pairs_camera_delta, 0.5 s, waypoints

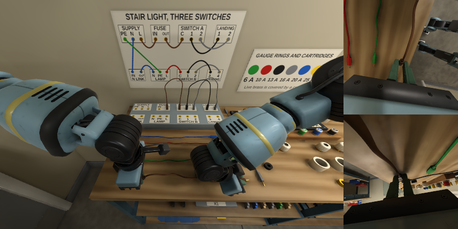R 243 230 416, 73 48 48, -5 -66 75, 12. L -102 201 375, 0 75 67, 3 67 -75, 12. Base. Head 0 42. Camera 465, 0 -74 -67

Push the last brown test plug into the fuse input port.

R: position x=-6 y=-22 z=-19 rotation rx=+0.2 ry=+0.0 rz=+0.4 grip=-12 | L: position x=+0 y=-2 z=+0 rotation rx=+0.0 ry=-0.2 rz=-0.2 grip=-12 | base forward=+0 left=+0 turn_left=+0.0 | head pan=-0.1 tilt=+0.0
